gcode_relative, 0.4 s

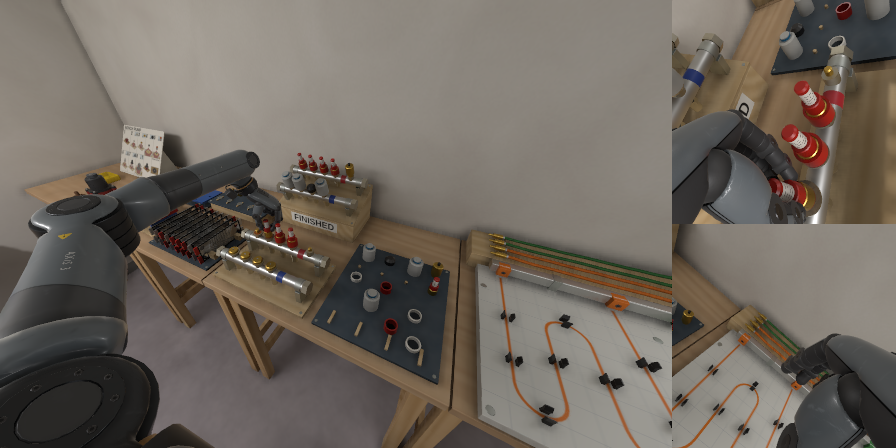R 401 -364 403, -1 0 -100, 100 0 -1, 96, tips 17 -13 122, 29 106 123, 6 107 125, -18 107 121. L 612 477 131, -13 14 -98, -63 75 19, 17, tips 17 -29 124, 25 -62 125, 6 -61 125, -13 -42 57. Base. Head 22 36. Camera 131 33 578, 75 30 -58, 37 -93 0

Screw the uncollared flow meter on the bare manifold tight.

T2 G91 G1 X0.4 Y0.2 Z-0.1 A0.5 B0.0 C12.0 S18.6
T2 M100 (thumb) -1.9 20.8 5.7
T2 M100 (index) 1.0 -12.7 3.3
T2 M100 (middle) 0.0 -9.2 3.6
